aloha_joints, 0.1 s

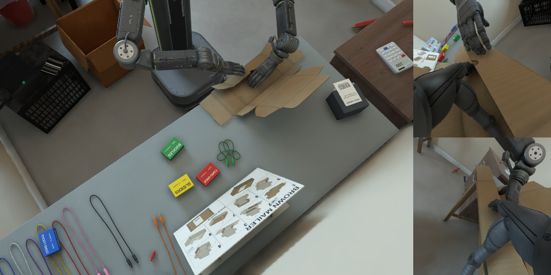R joints 65 49 -81 109 77 -45 -9, 480 -85 797, 5 6 -100, 41 91 8, 81, tips 12 -31 89, 18 110 90, 3 112 90, -8 114 86, -26 105 70. L joints 64 22 -68 65 95 -67 -58, 572 38 777, 1 -2 -100, -1 100 -2, 81, tips 12 31 89, 18 -110 90, 3 -111 90, -11 -111 87, -26 -105 69. Torso joints 623. Base. Camera 981 -598 1939, -26 21 -94, 60 80 1
[1.119, 0.383, -1.187, 1.135, 1.655, -1.166, -1.004, 1.00, 0.012, 0.031, 0.089, 0.018, -0.110, 0.090, 0.003, -0.111, 0.090, -0.011, -0.111, 0.087, -0.026, -0.105, 0.069, 1.142, 0.857, -1.415, 1.903, 1.339, -0.783, -0.160, 1.00, 0.012, -0.031, 0.089, 0.018, 0.110, 0.090, 0.003, 0.112, 0.090, -0.008, 0.114, 0.086, -0.026, 0.105, 0.070, 0.623, 0.000, 0.000, 0.000]

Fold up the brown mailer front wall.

[1.114, 0.374, -1.191, 1.119, 1.654, -1.165, -1.011, 1.00, 0.017, 0.027, 0.093, 0.018, -0.110, 0.090, 0.007, -0.105, 0.094, -0.011, -0.111, 0.087, -0.026, -0.105, 0.069, 1.155, 0.823, -1.430, 1.862, 1.339, -0.834, -0.134, 1.00, 0.012, -0.031, 0.089, 0.018, 0.110, 0.090, 0.000, 0.106, 0.094, -0.024, 0.104, 0.091, -0.026, 0.106, 0.069, 0.622, 0.000, 0.000, 0.000]
